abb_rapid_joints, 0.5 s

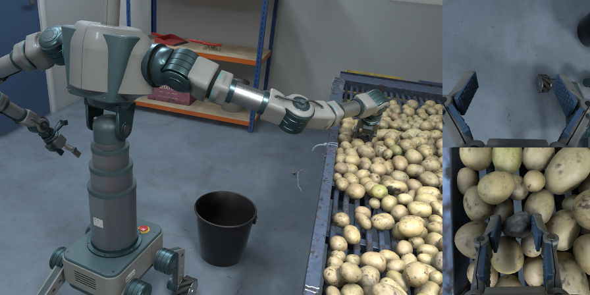R joints 45 67 -15 47 -94 66 -44, 539 -734 804, 61 7 -79, 9 -100 -1, 39. L joints -39 58 -2 100 -118 12 2, 272 455 507, 55 -18 -82, -3 -98 19, 96. Torso joints 238. Base. Camera -922 -781 1363, 83 35 -43, 42 -90 7
T_ROB_R: MoveAbsJ [45.0,67.5,-14.6,46.8,-93.6,65.8,-44.1], vmax, fine, tool0;
T_ROB_R: g_MoveTo 39.5;
T_ROB_L: MoveAbsJ [-39.5,57.8,-2.0,100.1,-118.2,11.6,2.1], vmax, fine, tool0;
T_ROB_L: g_MoveTo 96.0;
Set_torso [238.3];
Set_base [0.0,0.0,0.0];

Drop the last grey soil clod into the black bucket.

T_ROB_R: MoveAbsJ [50.4,73.0,-16.2,57.8,-94.4,73.7,-34.3], vmax, fine, tool0;
T_ROB_R: g_MoveTo 29.7;
T_ROB_L: MoveAbsJ [-39.5,57.9,-2.1,100.1,-118.1,11.6,2.1], vmax, fine, tool0;
Set_base [0.0,-0.1,0.0];
